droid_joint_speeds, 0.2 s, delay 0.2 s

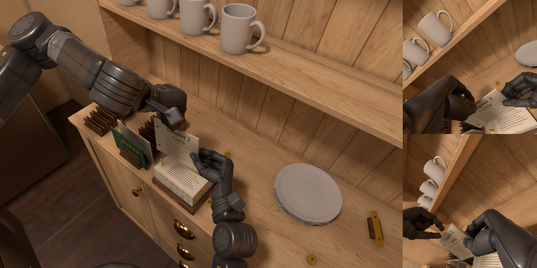R joints 31 29 -25 111 -98 40 -121, 475 -20 205, -13 99 -2, 99 13 -4, 0, tips 16 37 124, 21 53 126, 4 52 124, -13 50 121, -28 50 109. L joints 114 23 -86 109 70 -102 95, 464 52 269, 9 3 -100, -96 -25 -10, 0, tips 16 -37 125, 17 -58 126, 6 -45 63, -10 -43 56, -22 -41 51. Torso joints 302. Base. Camera 219 -300 726, 45 47 -76, 75 -66 3

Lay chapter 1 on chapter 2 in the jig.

[0.19, 0.09, -0.05, 0.01, -0.10, 0.39, 0.86, 0.99, 0.000, 0.000, 0.000, 0.000, 0.000, 0.000, 0.000, 0.000, 0.000, 0.000, 0.000, 0.000, 0.000, 0.000, 0.000, -0.12, 0.63, -0.05, 0.53, -0.12, 0.16, -0.15, 0.95, 0.000, 0.000, 0.000, 0.000, 0.000, 0.000, 0.000, 0.003, 0.013, 0.000, 0.000, 0.000, 0.004, 0.004, 0.016, -0.008, 0.000, 0.000, 0.00]
